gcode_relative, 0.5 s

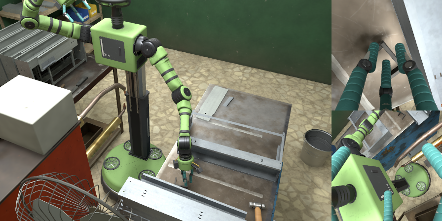R 272 -49 760, 10 75 -66, 98 -18 -5, 102. L 442 591 58, 23 20 -95, 97 6 24, 28. Camera 1347 853 1327, -70 -30 -64, -41 91 1

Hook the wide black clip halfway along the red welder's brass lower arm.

T1 G91 G1 X0.0 Y0.0 Z0.0 A0.0 B0.0 C0.0 S102.0
T2 G91 G1 X0.2 Y-0.4 Z-0.4 A-0.1 B0.3 C-0.4 S28.2
